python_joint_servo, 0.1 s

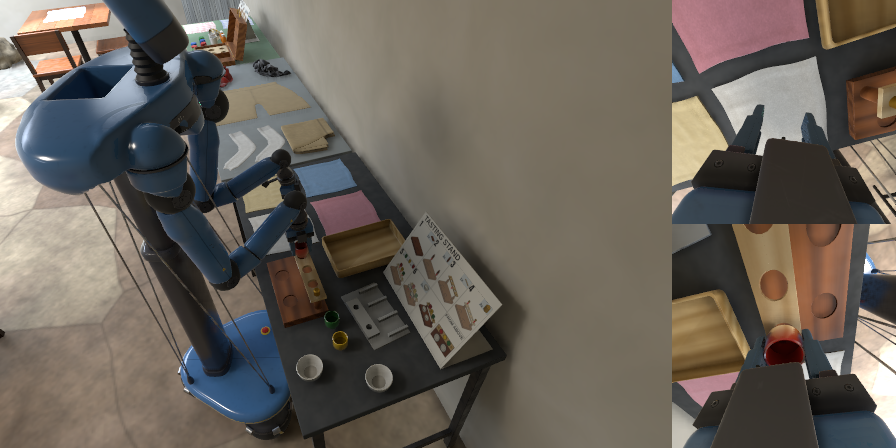R joints -46 3 110 0 -114 118, 330 47 954, 0 0 -100, -95 -31 1, 49. L joints 22 -23 136 5 -106 -29, 294 282 962, 14 -4 -99, -14 -99 2, 55. Torso joints 781. Base. Camera 481 -965 2015, -1 73 -68, 100 -1 -3
right.servo_j([-0.809, 0.057, 1.924, 0.001, -1.987, 2.063])
right.gripper.move(0.049)
left.servo_j([0.389, -0.409, 2.369, 0.092, -1.844, -0.499])
left.gripper.move(0.055)
torso.move(0.781)
base.move(0.000, 0.000, 0.000)

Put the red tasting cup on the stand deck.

right.servo_j([-0.809, 0.056, 1.919, 0.001, -1.979, 2.063])
right.gripper.move(0.044)
